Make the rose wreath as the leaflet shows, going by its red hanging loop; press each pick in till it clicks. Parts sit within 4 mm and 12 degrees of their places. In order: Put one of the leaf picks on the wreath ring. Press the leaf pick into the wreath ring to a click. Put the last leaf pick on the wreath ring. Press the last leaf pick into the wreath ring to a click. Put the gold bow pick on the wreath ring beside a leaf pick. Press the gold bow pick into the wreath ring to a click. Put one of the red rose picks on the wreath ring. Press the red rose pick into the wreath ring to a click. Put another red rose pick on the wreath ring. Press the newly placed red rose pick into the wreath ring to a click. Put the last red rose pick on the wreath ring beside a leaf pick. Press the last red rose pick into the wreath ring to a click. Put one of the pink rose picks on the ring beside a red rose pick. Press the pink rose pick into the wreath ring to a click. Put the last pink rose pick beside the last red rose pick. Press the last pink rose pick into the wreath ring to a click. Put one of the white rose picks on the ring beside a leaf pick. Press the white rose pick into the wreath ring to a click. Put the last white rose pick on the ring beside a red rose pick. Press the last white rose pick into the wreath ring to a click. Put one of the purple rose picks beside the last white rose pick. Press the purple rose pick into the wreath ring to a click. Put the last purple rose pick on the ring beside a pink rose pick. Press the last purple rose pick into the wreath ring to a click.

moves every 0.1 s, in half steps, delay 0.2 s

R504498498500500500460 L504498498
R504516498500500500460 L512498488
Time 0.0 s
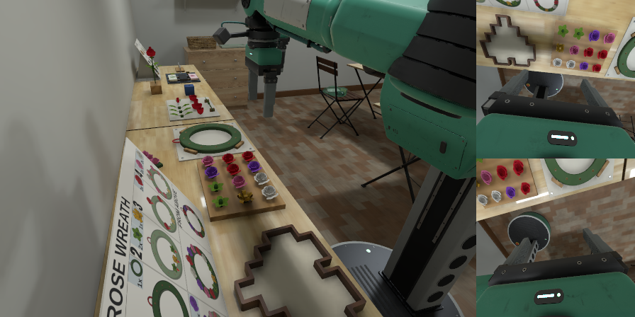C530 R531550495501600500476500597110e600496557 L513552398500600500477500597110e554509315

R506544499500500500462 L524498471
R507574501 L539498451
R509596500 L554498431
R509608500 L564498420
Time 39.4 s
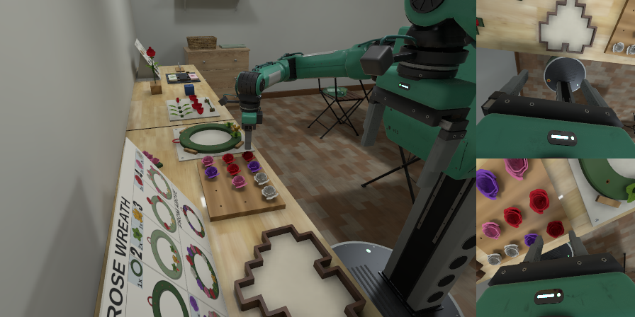C530 R509609459499600500503500600054e553558542 L560552338500600500477500597110e602517257

hold
R501500502
hold
hold
hold
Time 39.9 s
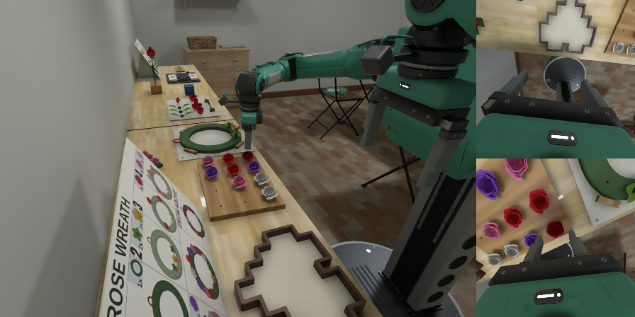C530 R509610459499600500503500600054e553558542 L560552338500600500477500597110e602517257

R503524501
R504550500
R504560500
R504552498
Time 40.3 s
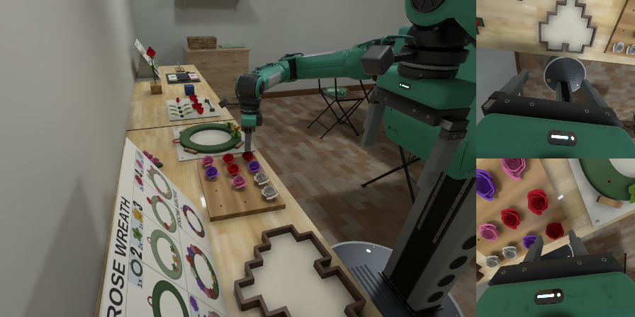C530 R509615459500600500503500600054e554560542 L560552338500600500477500597110e602517257

R504536498
R502520499500500500500
R502508499
hold
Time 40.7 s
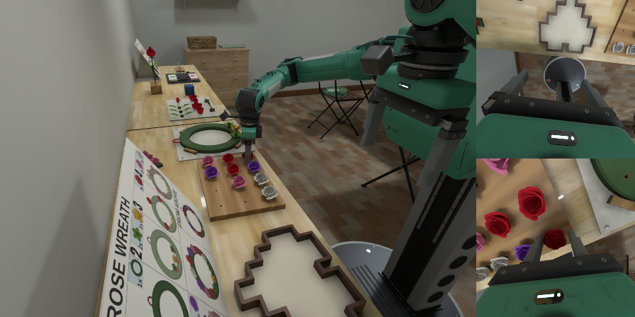C530 R509623459500600500503500600054e554563541 L560552338500600500477500597110e602517257

hold
R503498501500500500481
hold
hold
hold
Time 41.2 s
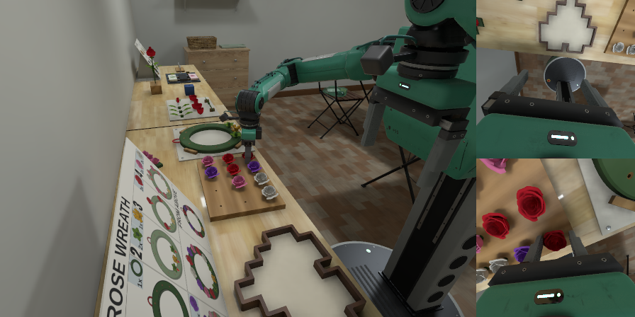C530 R509624459500600500503500600040e554563541 L560552338500600500477500597110e602517257

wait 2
R502472499
R498442501
R486420509
R472414520
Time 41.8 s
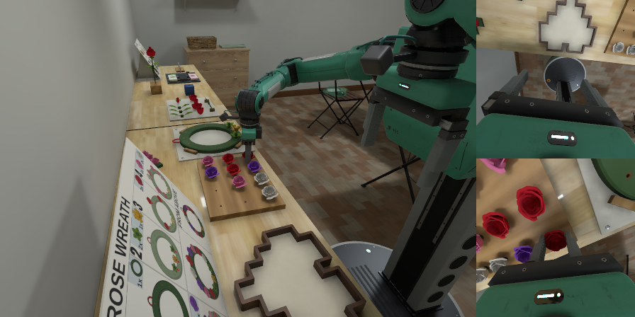C530 R509620459500600500503500600039e554561541 L560552338500600500477500597110e602517257

R448430535
R425458548500498500500
R413478556e488488492
R411492556e484488490
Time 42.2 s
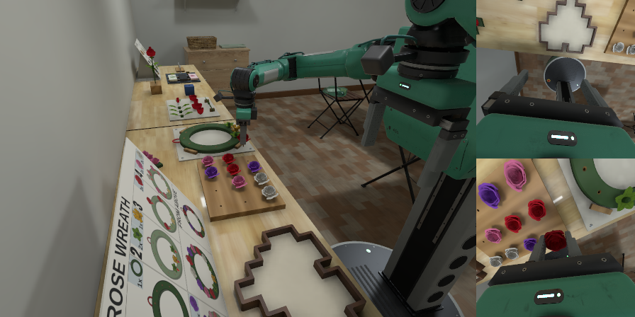C530 R500605465500600500503500600039e553556542 L560552338500600500477500597110e602517257

R410498557
R410498557501498502500
R410498557
R410498557
